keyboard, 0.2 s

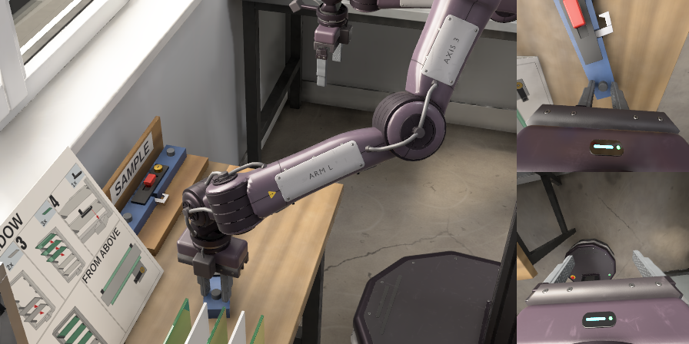R 151 916 1554, 0 100 0, 36 0 93, 110. L -92 988 922, 0 100 0, 93 0 -37, 29. Base. Camera 1027, -1 62 79, 100 2 0

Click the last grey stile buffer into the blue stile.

L> d1 r12
